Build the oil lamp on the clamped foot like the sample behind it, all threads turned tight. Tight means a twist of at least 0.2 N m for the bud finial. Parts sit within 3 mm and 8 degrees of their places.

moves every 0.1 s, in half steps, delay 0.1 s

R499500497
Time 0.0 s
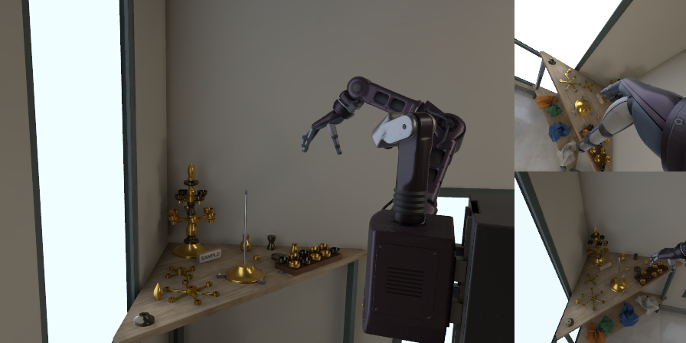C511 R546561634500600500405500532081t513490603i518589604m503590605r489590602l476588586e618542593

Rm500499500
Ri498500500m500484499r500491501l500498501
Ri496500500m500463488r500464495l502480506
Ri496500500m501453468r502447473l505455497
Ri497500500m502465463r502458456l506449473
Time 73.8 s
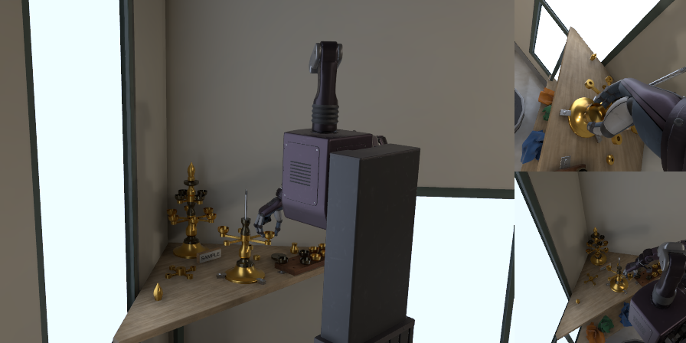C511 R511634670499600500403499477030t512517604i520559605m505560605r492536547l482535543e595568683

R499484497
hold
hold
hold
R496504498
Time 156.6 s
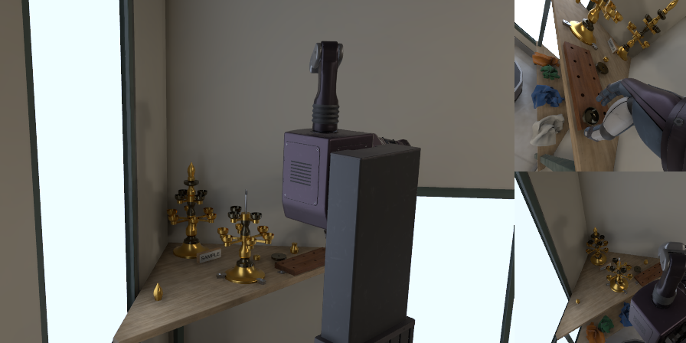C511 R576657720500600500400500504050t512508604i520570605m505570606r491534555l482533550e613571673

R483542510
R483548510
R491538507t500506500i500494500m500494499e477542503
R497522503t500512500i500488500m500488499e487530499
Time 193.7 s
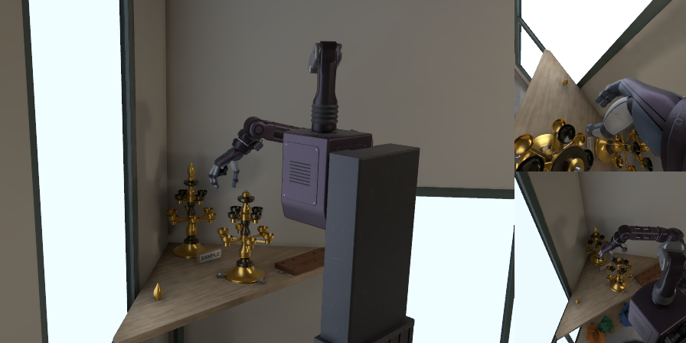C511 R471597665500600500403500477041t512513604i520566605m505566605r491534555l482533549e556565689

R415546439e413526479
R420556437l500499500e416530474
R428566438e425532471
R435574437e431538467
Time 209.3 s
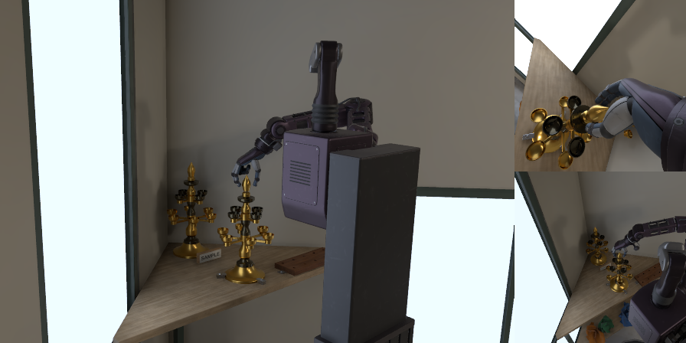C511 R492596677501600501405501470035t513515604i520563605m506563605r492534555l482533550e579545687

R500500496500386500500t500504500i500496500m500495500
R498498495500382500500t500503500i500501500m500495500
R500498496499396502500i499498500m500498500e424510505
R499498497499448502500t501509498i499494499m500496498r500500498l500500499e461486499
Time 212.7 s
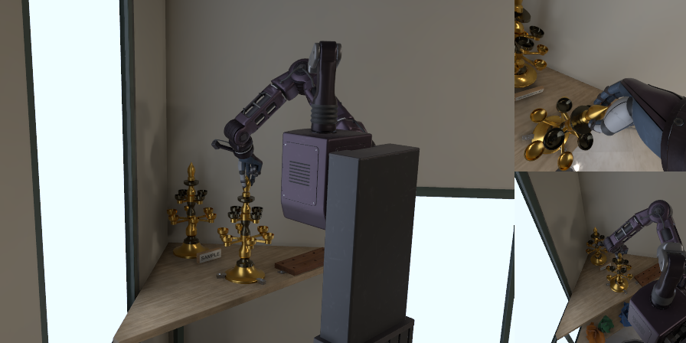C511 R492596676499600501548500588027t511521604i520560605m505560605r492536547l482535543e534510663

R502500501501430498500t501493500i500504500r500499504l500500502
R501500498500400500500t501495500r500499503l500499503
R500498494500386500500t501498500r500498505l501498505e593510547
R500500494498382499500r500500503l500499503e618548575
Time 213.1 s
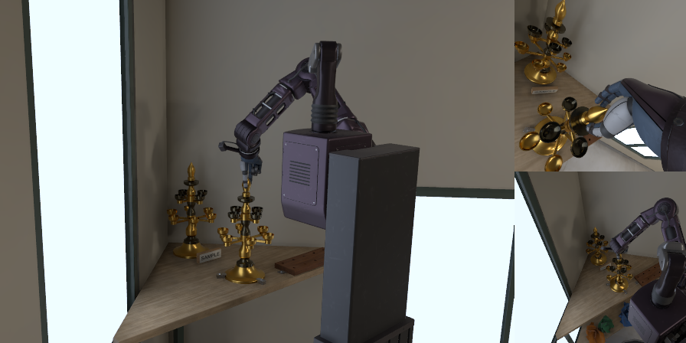C511 R492596676500600500492500600037t512515604i520564605m505564605r492535551l482534546e545510668

R500500496498382499500r500501503l500500502e635588588
R500500500500382500500r500500502l500500501e639614581
R500500500502384501500l501499502e629618560
R500500500500388500500
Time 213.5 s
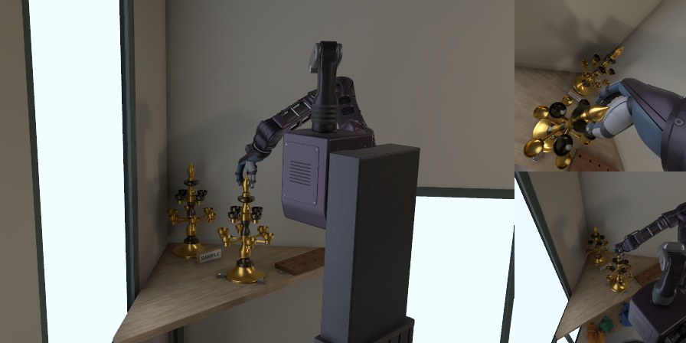C511 R492596676501600500423500564037t513515604i520564605m505564605r492535554l482533549e570529683

R499500497500396500500r500499501
R497498497499404502500
R496498498499408502500e525540508
R497498501499408502500e511564515
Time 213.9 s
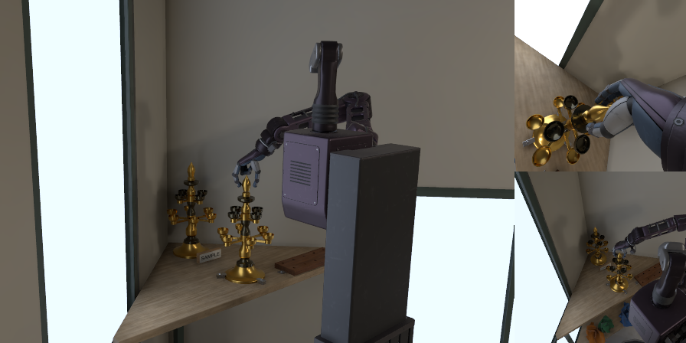C511 R492596676500600501400500495037t513515604i520564605m505564605r492534555l482532550e580536685

R498500499500408500500t500505500i500495500m500495500e494576519
R501500498500398500500
R500500496500388500500i500495500m500495500
R498498495500382500500t500504500i500495500m500495500
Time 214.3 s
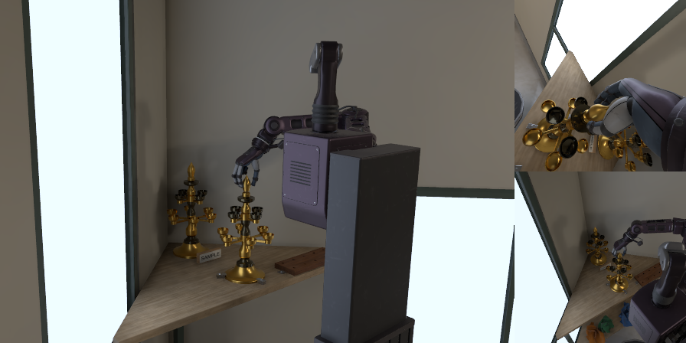C511 R493596677500600501426501432028t513519604i520559605m505559606r492534555l482532550e575548688

R498498495500390500500i499500500m500499500e420512506
R499498497499438502500t500504500i500501500m500501500
R499498497500498500500t500503499i500498499m500497499
R502500496502558501500t500510498i500493499m500493498r500500499l500501499e546490498
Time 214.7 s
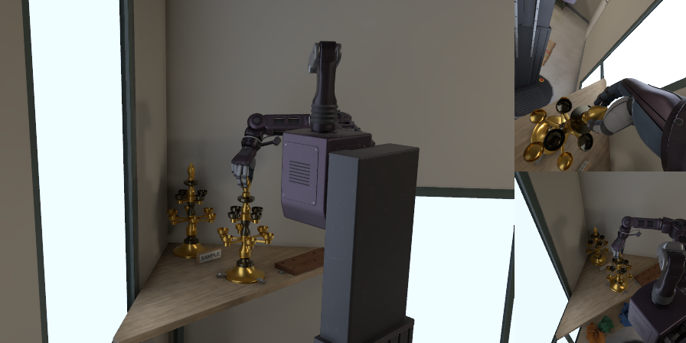C511 R492596677500600500449500414025t513521604i520558605m505558605r492534555l482532550e566550689

R502500494503596499500t501515496i499491498m500491497r500500497l500500498
R502500496502610501500t502515496e572470489
R502500496499612502500t503516495i498492498m499491497l501500498
R500498496499604502500r500500498l501501498
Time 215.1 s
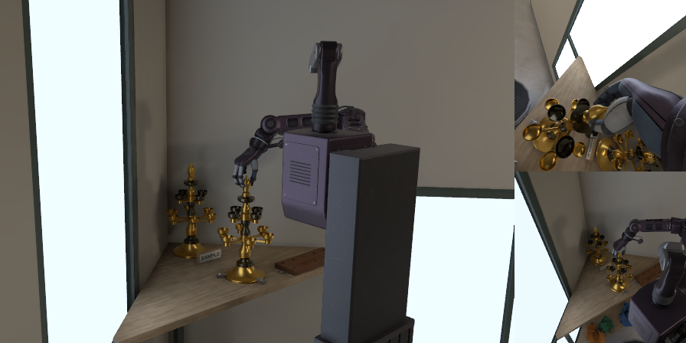C511 R492596677501600501408501460022t511523604i520556605m505557605r492534552l482533548e578545687

R500498496499600502500t504515496r500500498
R499500497502596501500i499491498r500500498l500500498e502460490
R499500497502600501500
R500498496502604501500r500500498l500500498
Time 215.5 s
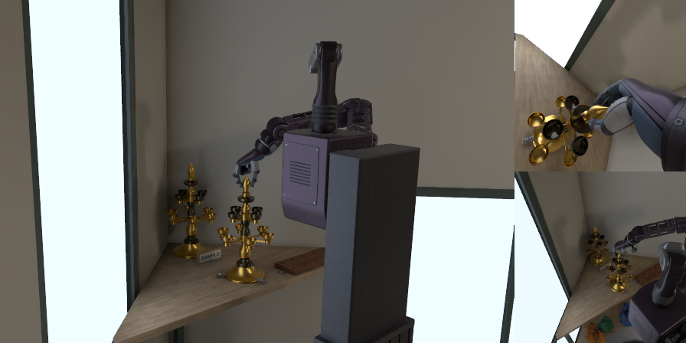C511 R492596676501600500403501525021t512523604i520557605m504557605r492534550l483533545e579538685

R499498497501608503500e440472499
R499498497501614503500e412456492
R500498496502618501500r499501499l500501499e389422471
R500500496503618499500e373400445
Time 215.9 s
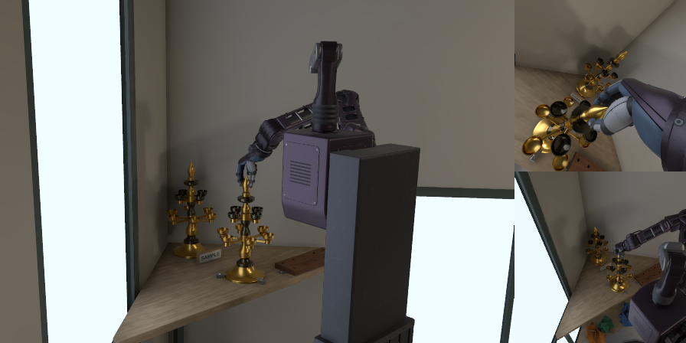C511 R492596676500600499455500589021t513523604i520556606m504556605r492534548l482534544e563529684

R499498497503618499500e368394422
R501498498503620499500t502512497i498493498m501494498r500501499e373406404
R501498498502620501500t501504499i499498499m500498499r501500500e385434407
R501498498502610501500t500499500i500501500m500501500
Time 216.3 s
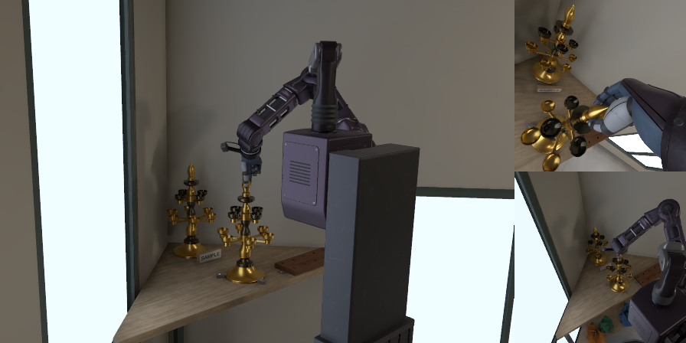C511 R492596676500600500524500597022t513522604i520557605m505557605r492535548l482534543e539512667

R501498498502558501500t500497500i500503500m499503500r500499501
R503500499500498500500t500495500i500505500m500505500e498496495
R503500499500438500500t500493500i500507500m500507500r499500503l500500502
R502498496500404500500i500505500m501505500r500500503l500499503
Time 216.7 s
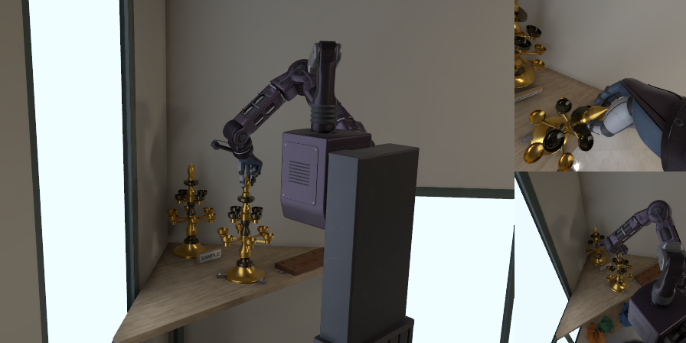C511 R492596677500600500526500597035t513516604i520563605m504563605r492534550l482534544e536510664

R500498496500386500500t500497500i500502500l500499505e588508545
R500500496498382499500r500500502e614544571
R500502496498382499500l500500503e633584587
R499502497500382500500t500501500r500500502e639612583
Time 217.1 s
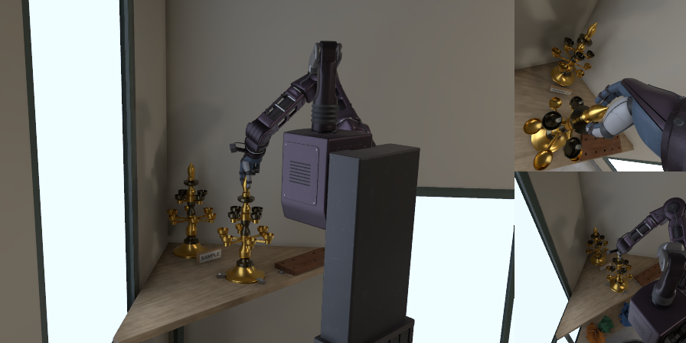C511 R492596676501600500449501586038t513514604i520564605m505564605r492534553l482533549e556517676

R500498500502382501500e631614561
R501498498502384501500r500500502e609594534
R501500498500394500500
R499500497498400499500r500500502
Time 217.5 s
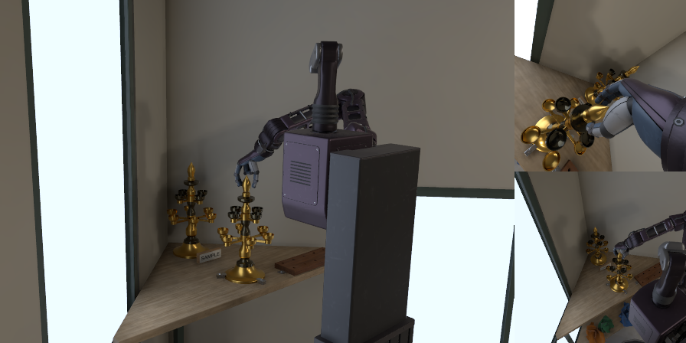C511 R493596676501600501406501535037t513515604i520564605m505564605r492534554l482533549e577534685

R496498498497406501500e524534505
R496498498499406502500e512560514
R498498499499404502500t500505500i500494500m500495500e497576518
R500500500500396500500
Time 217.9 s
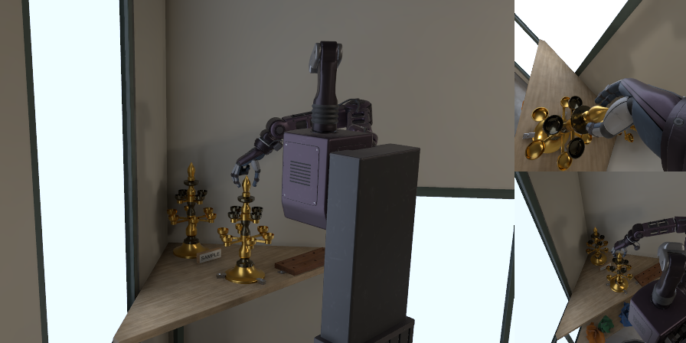C511 R493596677501600500406501465032t513517604i520561606m505562605r492534556l482533549e579544687

R499500497500386500500i500494500m500495500
R498498495499382502500t500504500m500495500
R498498495499390502500i499499500m500499500e420510506
R500498496499438502500t500503500m500501500
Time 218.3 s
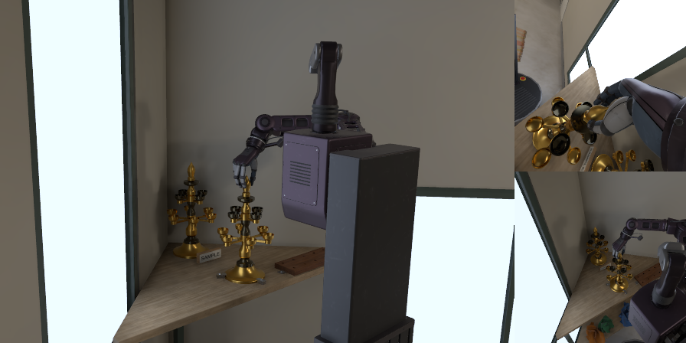C511 R492596676500600500448500415025t513520604i520558606m505558606r492534556l482533549e567551689

R500498496500490500500t500503499i499496499m500497499e490482498
R502500496502514501500t500510498i500493499m500493498r500500498l500500499e513490499
Rt501517496i499490498m500491497l500500498
Rt502517495m500492497r500500497l501500498
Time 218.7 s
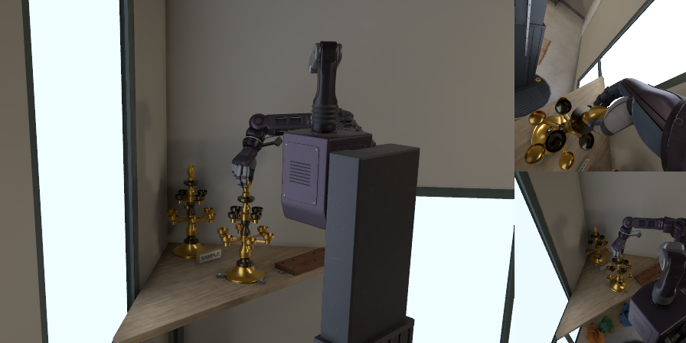C511 R492596676499600500451500413022t512522604i520556605m505557605r492534554l482533549e566549689

Rt502512497i499493498m500493498l501501498
Rr500500498l501501498
R499500497501524498500r500500498l500500498
R499500497501566498500t502512497r500500498l500500498
R501500498500600500500e571476490
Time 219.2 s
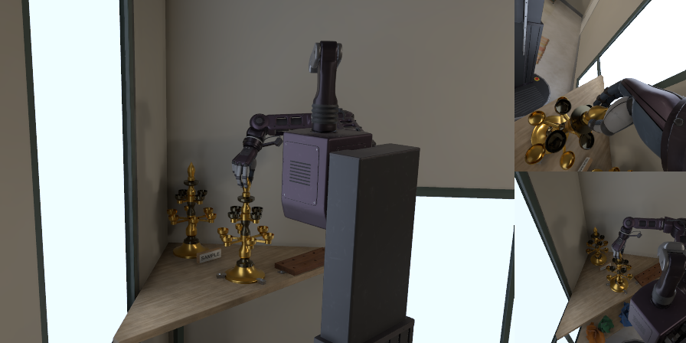C511 R492596676501600501436501423022t513521604i520555605m505556605r492534551l482534545e570548689

R501500498499610502500t502514497r500500498l500500498
R501500498499608502500t503516495i499491497m499492497r500500498
R501500498499602502500t503517495i498490497m499491497l500501499
R502500496500596500500r500501498l500501499
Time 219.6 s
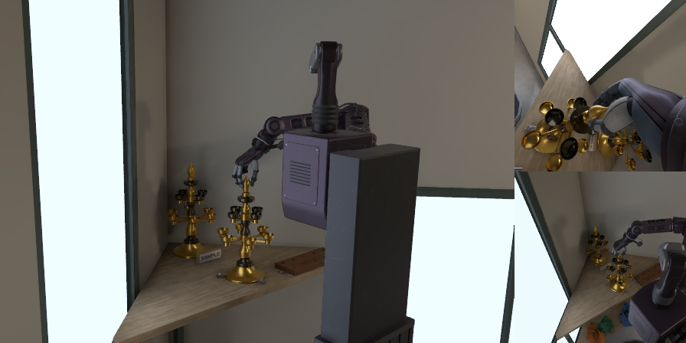C511 R492596676500600501403500477021t513522604i521556605m505556605r492534549l482534544e580541686

R502500496500598500500
R501500498500600500500
R501500498502606501500
R501500498502614501500r499501499
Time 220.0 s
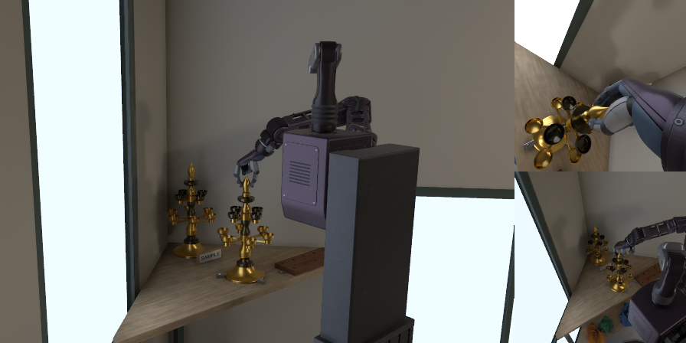C511 R492596676500600500409500541021t513523604i520556605m504557605r492535547l482535543e576537686

R499500497502618501500e398444486
R500500496501620498500e375410461
R501498498501618498500e368390432
R501498498503618499500e369396413
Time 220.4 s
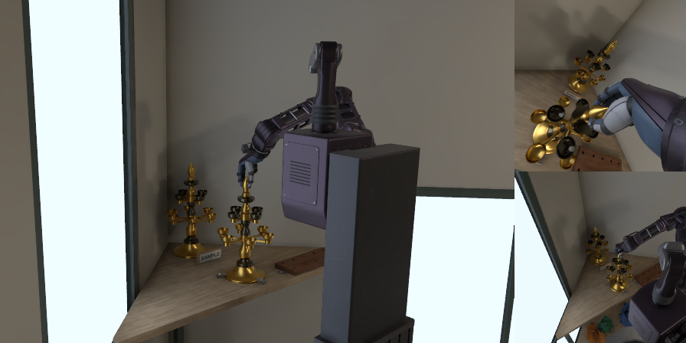C511 R492596676500600499464501593021t514523604i520556605m504556605r491535547l482535543e554523679

R503498497503622499500t501508498i499494499m500495499e373412400
R503498499503620499500t499500500i500501500m500501500e388442404
R501498498502586501500t499498500i500502500m500503500
R502498496502528501500t499497500i500504500m500505500e474490474
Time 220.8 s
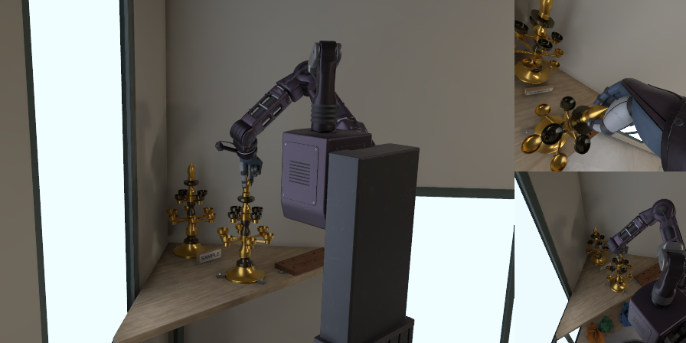C511 R492596676500600500542500591024t513521604i520557606m504557606r491535547l482535543e534510663

R503500499500466500500t500494500i500507500m500507500r500500501l500500501
R503500499501418498500t500494500r500499505l501498502
R502500496499392497500t500496500m501503500r500499504l500498504e579504544
R500500494498384499500l500499503e605530570
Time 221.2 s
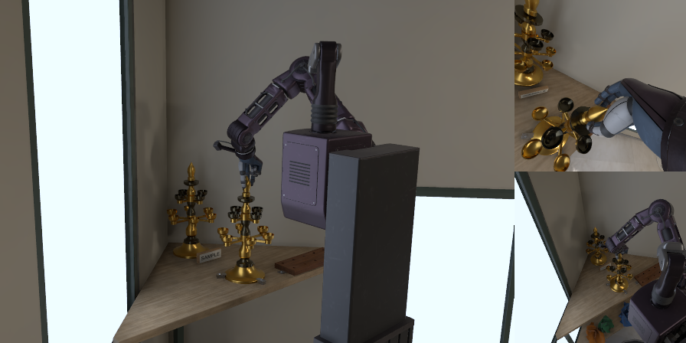C511 R492596676500600500507500600037t513515604i520565606m505564606r491534551l482533545e541509666

R500500496498382499500i500500499r500498503e629568590
R499500497499382502500l500500501e640598590
R498500499499384502500r500499502l500500501e638616574
R500498500499382502500r500500501l500500501e624604547
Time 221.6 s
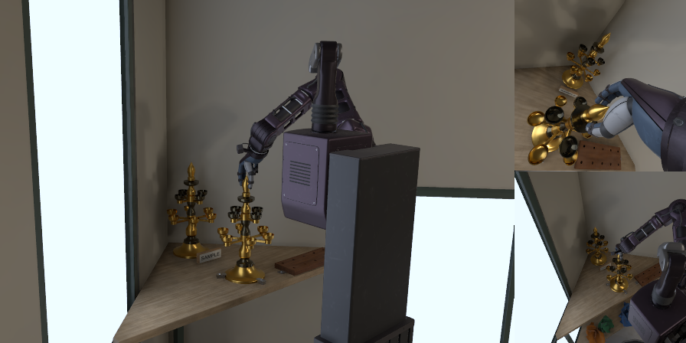C511 R492596676500600500441501581038t513514604i520564605m505564606r492532553l482533547e566525682

R501498498502388501500r500501501l501500501
R499498497502398501500l501500501
R497500497500406500500r500501501l500500501e535528504
R496498498499410502500l500500501e521550511
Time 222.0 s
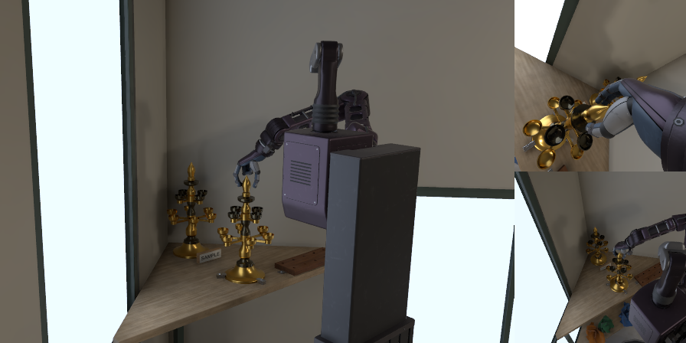C511 R493596676501600501402501520038t513514604i520564605m505564606r492533554l482533548e579534684

R497498501499410502500r500500501l500500501e510570517
R500500500500406500500t500505500i500492500m500494499r500500501l501500501
R501500498500396500500i500490500
R498498495500386500500i500496501m500495500
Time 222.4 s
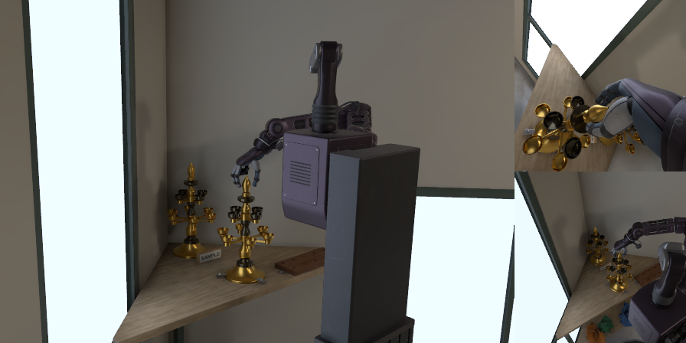C511 R493596677501600501408501460032t513516604i520560605m505561605r492533555l482533549e577546688

R498498495500380500500t500504500i500502500
R498500495499402502500m500501500
R500500496499456502500t500504500
R502500496500516500500t500502500i499497500m500498500
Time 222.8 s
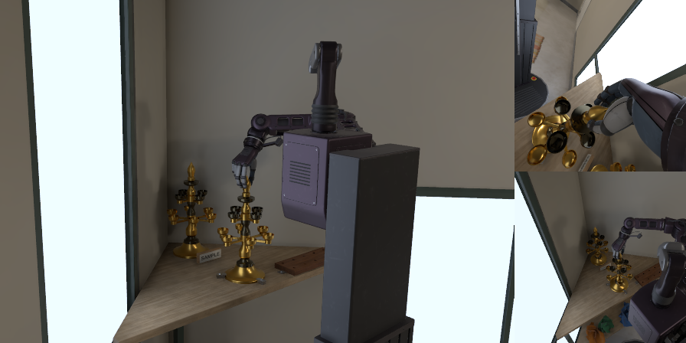C511 R492596676499600500455500411028t513520605i520561605m505559605r492534556l482533550e565551689

R502498496501570498500t500509498i499493499m500494499r500500498l500500499e554484496
R502498496503600499500t501515495i499491498m500491497l500500498
R500498496502612501500r500500497
R500498496501610503500t502515496i499493499m499491497l500500498e555466486
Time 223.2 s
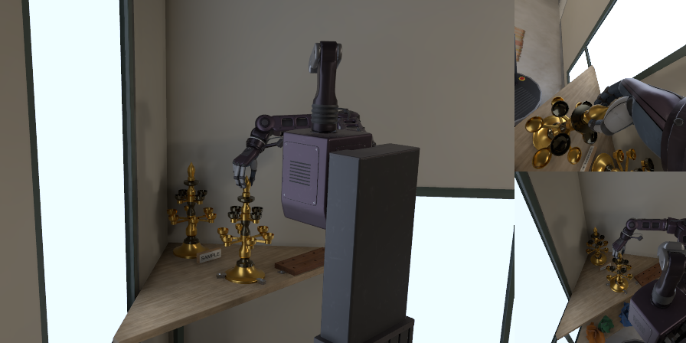C511 R492597677501600501420501441023t512522604i520557605m506558605r492534554l482533548e576547688

R499498497499604502500r500500498l500500498
R500498496499598502500r500500498
R500498496499600502500t503514496i499493498r500500498l501501498e497488497
R499498497499606502500
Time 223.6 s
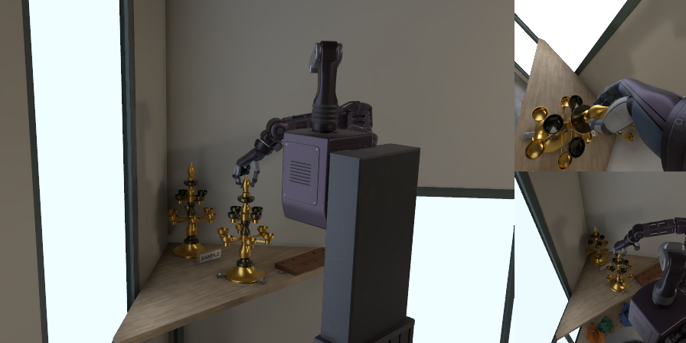C511 R493596676501600501400501505022t512523604i520557605m505558605r492533551l482533546e580541686

R498498499500614500500r500500498l500501498
R499498497502616501500e421460498
R499498497502620501500e395424481
R499498497502620501500t501514496r500501498l500501499e379396459
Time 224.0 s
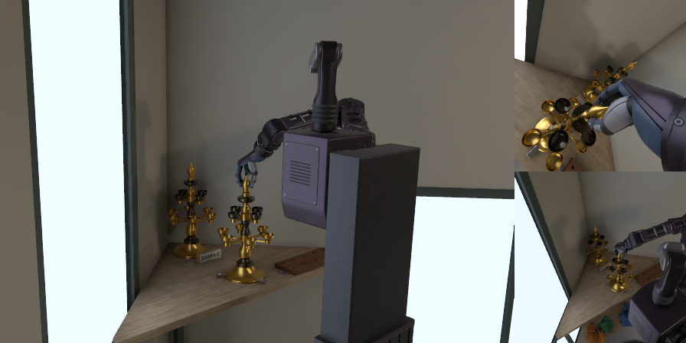C511 R492597676500600500438500579022t513523604i520557605m505557605r492533549l482534544e566534685

R499498497502620501500e371388436
R501498498502618501500t500509498i500495499m500494498e373396415
R503496499502618501500t500505499i500498500m500497499e380412403
R503496499502620501500t501500500i499500500m500499500r500499501l500499500e392440406
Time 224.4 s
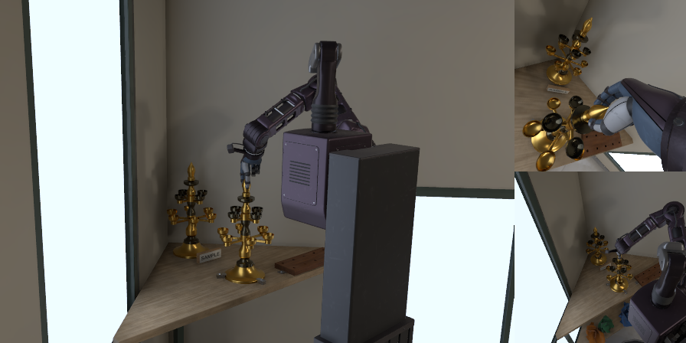C511 R492597676500600500514500599023t513522604i520557605m505557605r492534548l482535543e542514670

R501496498502588501500t500499500i499502500m500502500e428472438
R499498497500530500500t501497500i500504500m500506500
R500500500498466499500t501495500i500506500m500507500r500500501l500500501
R503502499498418499500t500495500r500500502l500499503
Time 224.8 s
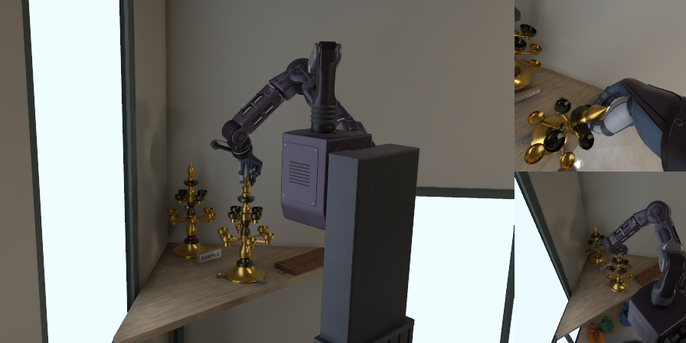C511 R492596676500600501546499589029t513519604i520560605m505560605r492533549l482534543e535510663

R502500496500392500500r500501504
R500500494500382500500r500500503l501498503e603528564
R499500493500382500500l501499503e627572591
R499500497500382500500r500500502l501499502e640606595
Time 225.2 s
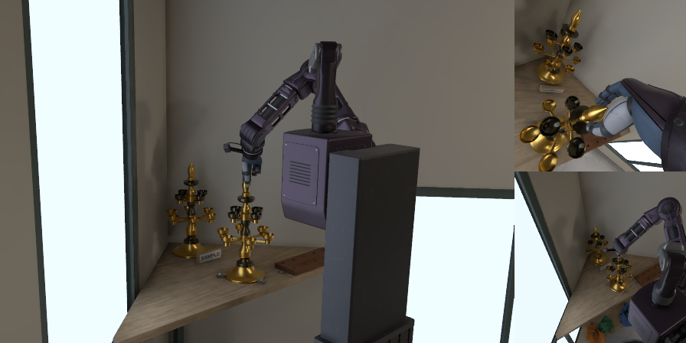C511 R492596676500600500467500594037t513515604i519564605m505564605r492533552l482532547e553515674

R500500500499384502500r500500502e638620574
R500500500500382500500l500500501e622606546
R501500498500388500500r500500502
R499498497500398500500l500500501
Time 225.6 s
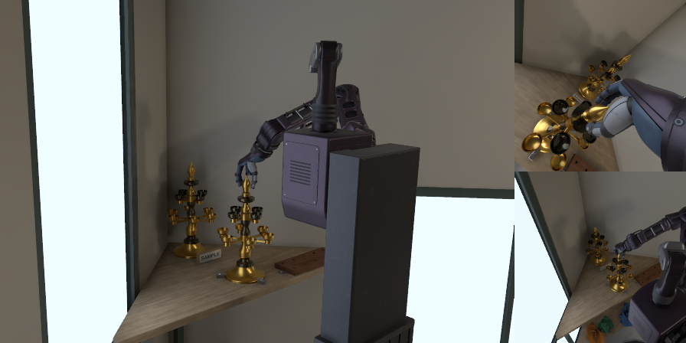C511 R493597676501600501410501543037t513515604i519564605m505564605r492533555l482532549e575533685

R497498497497408501500
R496498500499410502500e520548510
R496498500499408502500l500501501e506572518
R500500500500404500500t500505500i501495500m500495500
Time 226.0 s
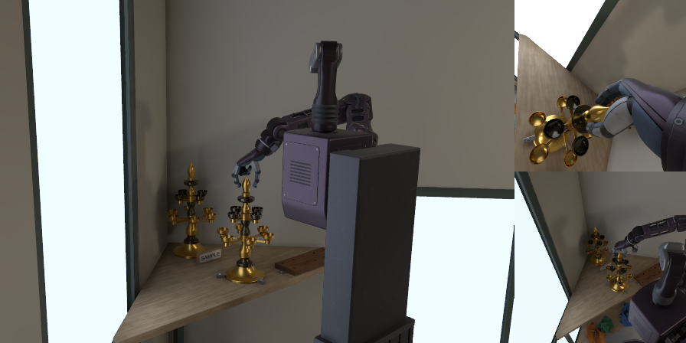C511 R492596676500600500400500491037t513515604i519564605m505564605r492533556l482532550e580542686

R501500498500396500500
R498500495500386500500i500495500m500495500
R496498494499380502500t500504500i500495500m500495500
R498498495499402502500i500495500m501500500e431508504
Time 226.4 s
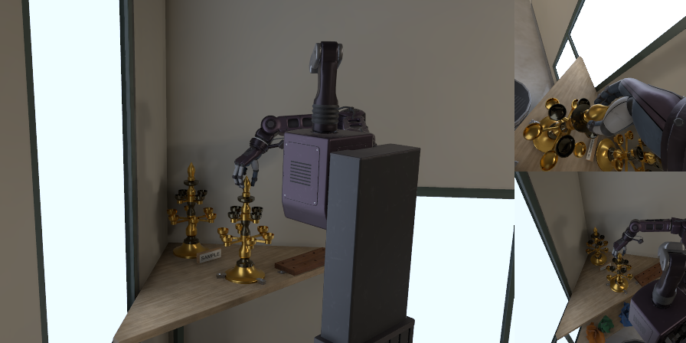C511 R492596677501600501431501428027t513519604i520559605m505559605r492533556l482533550e569550689

R500498496499456502500t500499500i500498500m500499500
R502498496502500501500t500506499i499498499m500497499r500500499l500500499e501484498
R503500497501514498500t501513497i499495499m500494498r500500498l500500498
Rt502519495i499493498m500492497r500500497
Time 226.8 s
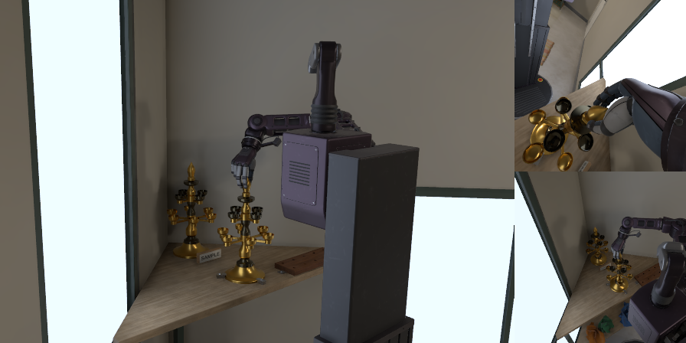C511 R492596676499600500452500412024t512520604i520557605m505557605r492534555l482533550e566548689

Rt503517495i499492498l501500498
Rt503517495i499490497m499490497r500500498l501500498
R500498496502504501500r500500498
R500500496502536501500r500500498l500500498
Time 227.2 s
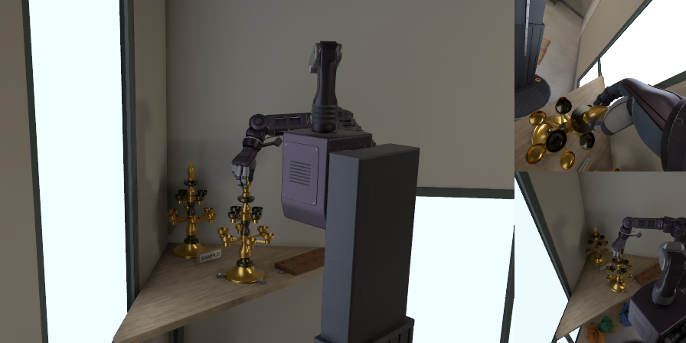C511 R492596677500600500450500413022t512522604i520556605m505556605r492533552l483533547e566548689

R502500496502578501500m500491497r500500498l500500498e559482494
R502500496500604500500
R501500498499610502500r500500498l500500498
R501500498499606502500
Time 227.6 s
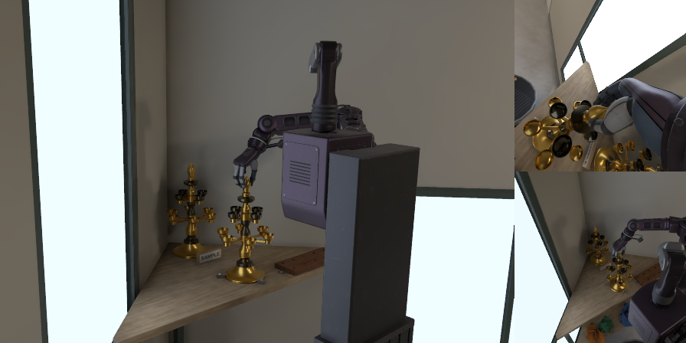C511 R492596676501600501410501456021t512522604i520556605m505556605r492533550l482533545e577544687

R502500496499600502500
R502500496500594500500t503517495r499501499l500501499e508476492
R502500496500598500500e491500501
R501500498502604501500
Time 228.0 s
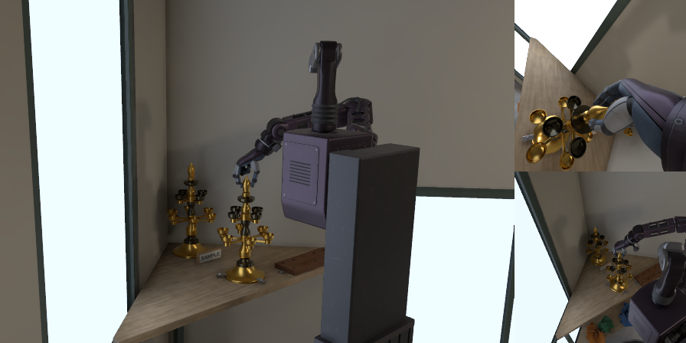C511 R492596676500600500401500512021t512522604i521556605m505557605r492534548l482534544e580539686

R501500498502612501500
R500500496502616501500m500490496r500501499l500501499e412452494
R500500496502618501500e386414472
R499498497503620499500e370388448
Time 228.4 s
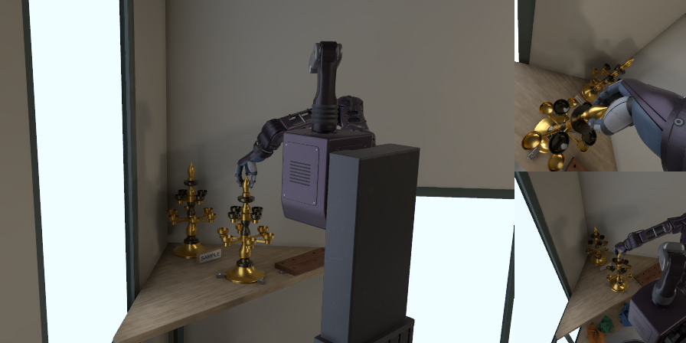C511 R492597676499600499435500576021t513523604i521557605m505557605r491535548l482535543e565531684

R501498498503622499500e365388425
R501498498503620497500t502514496i498492498m500492497r500501500e370402407
R503498499503620497500t501506499i499497499m500497499e378422398
R501498498503618499500t500499500i500501500m500501500r500499500e399458419
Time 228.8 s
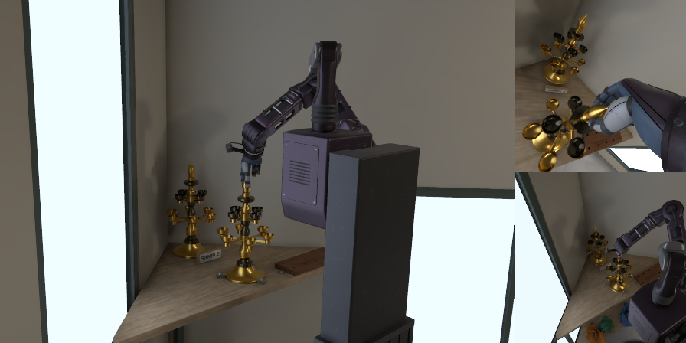C511 R492597676500600500519500598022t514522604i520557605m505556605r492536547l482535543e540512668

Rt499498500i500503500m500503500r500499500
R501500498500510500500t500496500i500504500m500505500
R503500499500448500500t500494500i500506500m500507500r500500502l500499503
R503498499500410500500t500494500m500505500r500499505e555484514
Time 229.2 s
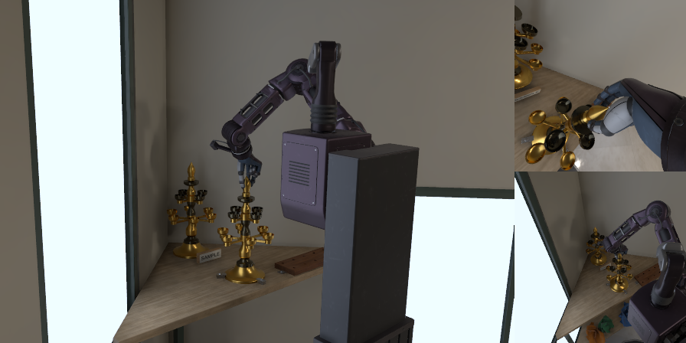C511 R492597676500600500543500590030t513518604i521560605m505561605r492535547l482535543e535510664

R502498496501388498500t500497500r500500504l500498505e582500538
R500500494501382498500i499501500r500500502e612542574
R498500495500382500500i499500500r500500502l500500502e633584596
R498500499499384502500l501500501e643610589
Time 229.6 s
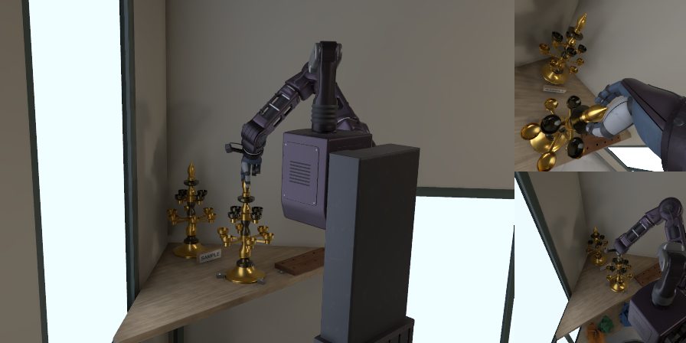C511 R492597676501600500461500592038t513514604i520564605m506565605r492534552l482533548e555516676

R500500500499382502500r500500502l501500501e636610563
R501500498500384500500r500500502l500500501e615596537
R499498497500392500500l500500501
R499498497500400500500r500500502l500500501
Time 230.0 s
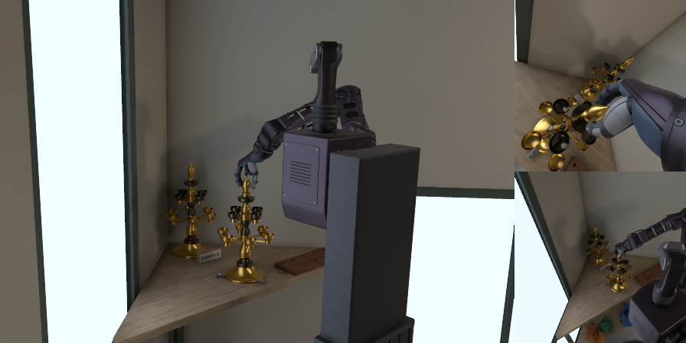C511 R493597676501600500412500547038t513514604i520564605m506565605r492534554l482533549e576534685

R498498499499408502500e531530504
R496498498499408502500e519552512
R498500499499410502500t500501500i500499500m500499500e501572518
R500500500500402500500t500505500i500495500m500495500
